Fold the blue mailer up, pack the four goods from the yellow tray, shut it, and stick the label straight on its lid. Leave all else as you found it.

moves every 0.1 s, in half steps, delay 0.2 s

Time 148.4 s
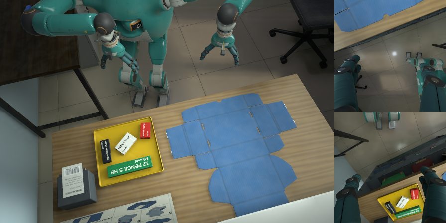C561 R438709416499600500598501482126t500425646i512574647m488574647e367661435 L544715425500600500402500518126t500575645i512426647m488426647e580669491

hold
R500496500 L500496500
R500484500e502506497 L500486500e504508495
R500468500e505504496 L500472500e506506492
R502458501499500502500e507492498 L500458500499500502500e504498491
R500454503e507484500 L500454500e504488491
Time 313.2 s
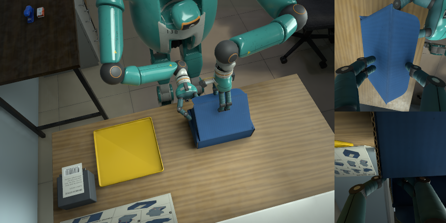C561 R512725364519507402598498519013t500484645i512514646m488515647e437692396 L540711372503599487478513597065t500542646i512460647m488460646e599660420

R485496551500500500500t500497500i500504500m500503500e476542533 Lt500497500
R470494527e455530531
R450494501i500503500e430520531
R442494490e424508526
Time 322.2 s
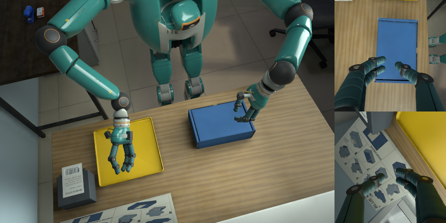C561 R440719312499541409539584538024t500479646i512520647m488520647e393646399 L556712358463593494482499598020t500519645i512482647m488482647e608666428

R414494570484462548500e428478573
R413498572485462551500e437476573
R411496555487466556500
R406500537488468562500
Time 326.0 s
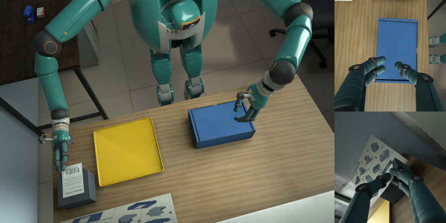C561 R387729316523500403443581486000t500494646i512505647m488507647e383665410 L556712358463593494482500598020t500519645i512482647m488482647e608666428

Rt500510495i500492496m500494497
R498498504t500506498i500496498m500497498
R496492512t500504499
R494486524t500504498
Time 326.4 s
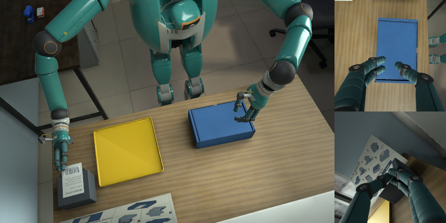C561 R387729316523500403443581486000t500495645i512504646m488506647e383665410 L556712358463593494482500598020t500519645i512482647m488482647e608666428

R489482539t500505497i500495498
R488474550t500504498i500496499m500498499
R486464558
R499460567t500503499e468442535
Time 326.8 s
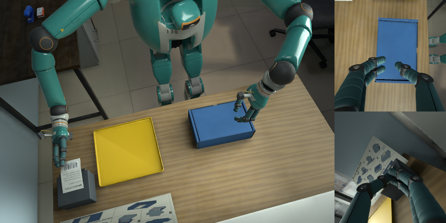C561 R386726323523500403443581487000t500496645i512504646m488506646e378659415 L556712358463593494482500598020t500519645i512482647m488482647e608666428

R526466576502500501500t500504498
R545474582504500500500t500505498i500495498m500497499
R553472584506500501500m500496499
R561478577t500507497i500494497m500496498
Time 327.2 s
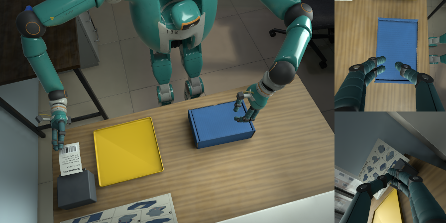C561 R387719336522501403442581488000t500496645i512504647m488506646e373649421 L556712358463593494482499598020t500519645i512482647m488482647e609667428

R572482565504498500500m500495498
R582486550506498501500t500508496i500493497m500494498
R595490534t500506497i500494497m500496498e507502486
R600496520504500502500t500504498i500496498m500498499e514512469
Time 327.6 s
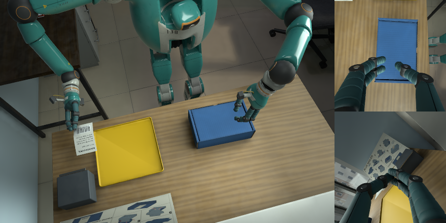C561 R400714353522505402442581491000t500497645i512503647m488506646e369641429 L556712358463593494482500598020t500519645i512482647m488482647e609666428

R601500510504500500500t500503499i500497499e522524457
R599500504504500500500
R602502503506500501500
R602502503
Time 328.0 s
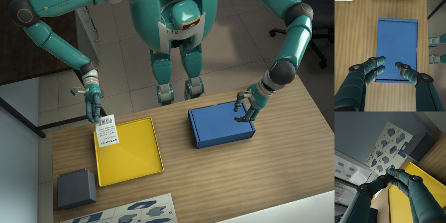C561 R422712358521509403441581495000t500497645i512504647m488506646e371644424 L556712358463593494482500598020t500519645i512482647m488482647e609666428

R601502505504500502500e550540438
R603502506505500503500e559540434
R601500505504500500500e565542439
R602502508504500500500e571546442
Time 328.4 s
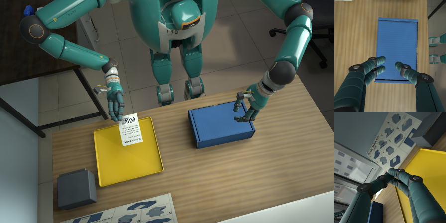C561 R444713359521513403441580498000t500496645i512504647m488506646e380652411 L556712358463593494482500598020t500519645i512482647m488482647e609666428

R600498511504502500500e579544448
R601504514506502501500e586546452
R601502514504500500500e589544459
R600506516506500501500
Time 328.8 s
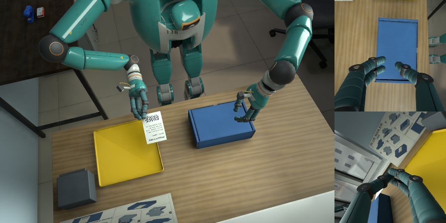C561 R466714361520517403440580502000t500496645i512504647m488506646e396662398 L556712358463593494482499598020t500519645i512482647m488482647e609666428

R600502516
R600500516504502502500
R601504519506502501500
R599504518506500501500
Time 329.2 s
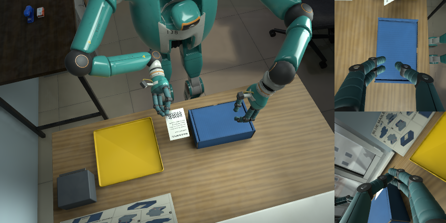C561 R488714364519521404439579505000t500496645i512504647m488506646e416671391 L556712358463593494482500598020t500519645i512482647m488482647e609666428

R599504518504500500500
R597508517504500500500
R595518516505500503500
R569526511504500502500
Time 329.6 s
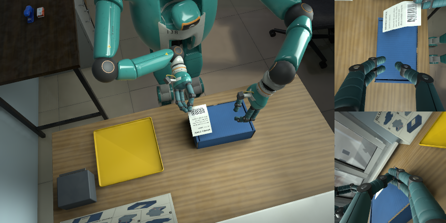C561 R513716368518525405439579509000t500496645i512504647m488506646e443680389 L556712358463593494482500598020t500519645i512482647m488482647e609666428

R530528507t500504498i500496498
R504522502
hold
hold
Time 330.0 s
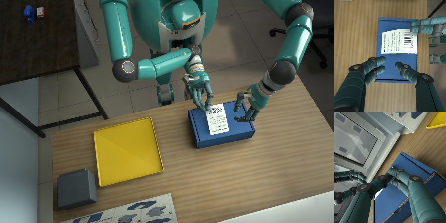C561 R525721370517527405438578511000t500497645i512504647m488506646e451685392 L556712358463593494482500598020t500519645i512482647m488482647e609666428

hold
R503500499500502500500 L480510492501500489500t500496500i500505500m500505500
R504500500500504500500 L456522484504500479500i500506500
R504502500501504498500 L447526481505500473500t500496501i500506500m500506500
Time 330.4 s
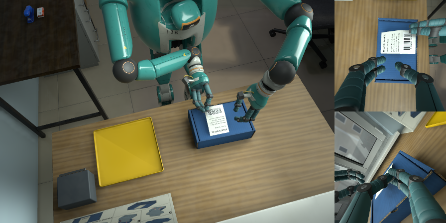C561 R525721370517527405438578511000t500497645i512504647m488506646e451685392 L556712358463593494482500598020t500519645i512482647m488482647e609666428

R504500500500504500500 L450526483505500473500t500496500i500506499m500506499
L450526483504500475500t500495500i500506500m500506500
L450528483504500475500t500494500i500506500m500505500e425486461
L454532485504500475500t500495500i500505500m500505500e424488467
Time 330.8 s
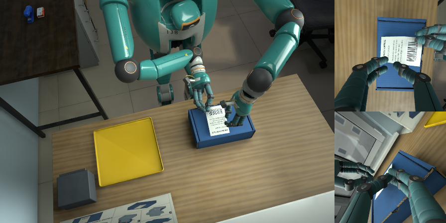C561 R526722370514527405438578513000t500497645i512504647m488506646e454686393 L545718354482598497482499598008t500514646i512489647m488489647e592664417

L463534490503500477500t500495500i500504500m500505500
L479524496503500486500t500498499i500502499m500502499
L494510499t500495498i500505498m500504498
L501510498t500492496i500507497m500506497
